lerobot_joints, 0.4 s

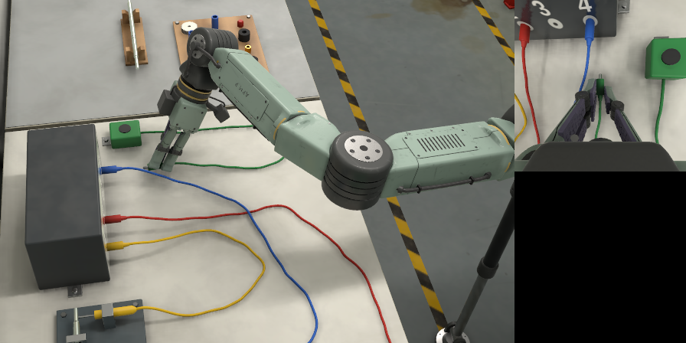R joints -20 98 91 84 110 90 112, 867 -171 818, 43 20 -88, 11 -98 -17, 13. Torso joints 561. Base. Camera 861 846 1876, -12 -67 -73, -99 14 3
{"j1.pos": -19.8, "j2.pos": 97.9, "j3.pos": 90.6, "j4.pos": 83.8, "j5.pos": 110.2, "j6.pos": 89.9, "j7.pos": 112.1, "grip.pos": 11, "t1.pos": 560.5, "forward.pos": 0.0, "left.pos": 0.0, "turn_left.pos": 0.0}

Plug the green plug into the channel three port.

{"j1.pos": -23.8, "j2.pos": 100.6, "j3.pos": 86.9, "j4.pos": 82.0, "j5.pos": 107.8, "j6.pos": 90.2, "j7.pos": 120.7, "grip.pos": 0, "t1.pos": 561.2, "forward.pos": 0.0, "left.pos": 0.0, "turn_left.pos": 0.0}
